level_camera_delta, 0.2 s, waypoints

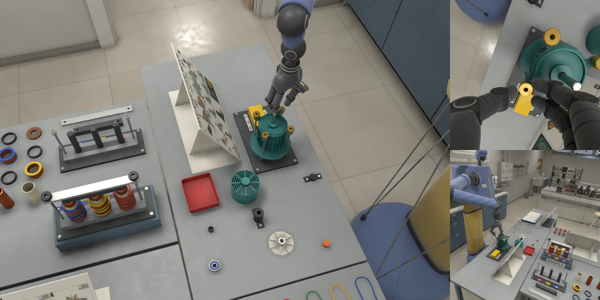R 203 1153 965, -1 100 -1, -81 -1 -59, 20, tips 0 -22 176, 15 21 178, -15 21 178. Base. Camera 1357, 0 83 56, 100 0 0

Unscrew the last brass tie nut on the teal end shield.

R500508499500546500499t500501500i500499500m500500500 B500500500
